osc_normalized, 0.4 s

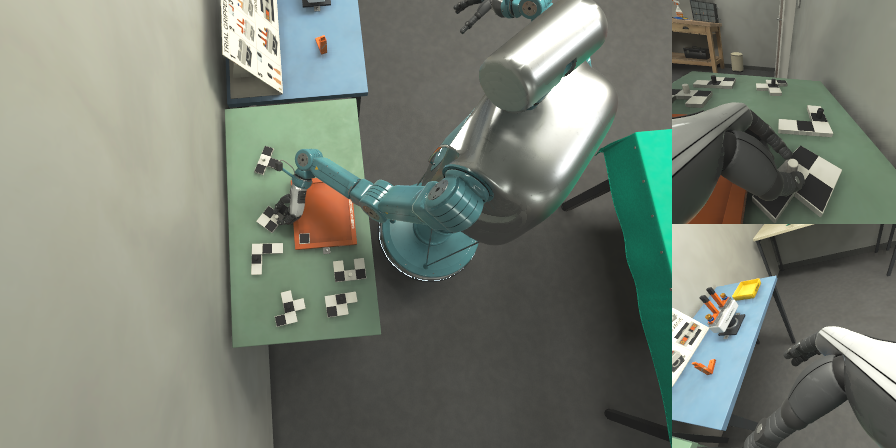R 319 -371 247, 51 63 -59, 54 -77 -35, 96, tips 15 -12 123, 21 106 124, 4 106 125. L 457 424 29, 41 60 -68, 82 -57 0, 11, tips 15 -28 124, 15 -64 126, 6 -44 74. Base. Camera 97 578 1399, 14 -17 -98, -82 -58 -1

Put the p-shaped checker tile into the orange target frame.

[0.000, 0.000, 0.000, 0.000, 0.000, 0.000, -1.00, 0.000, 0.000, 0.000, 0.000, 0.000, 0.000, 0.000, 0.000, 0.000, 0.001, 0.008, -0.007, 0.000, 0.000, 0.000, 0.94, 0.002, -0.023, 0.000, 0.007, 0.036, 0.001, 0.000, 0.000, 0.000, 0.000, 0.000, 0.000]
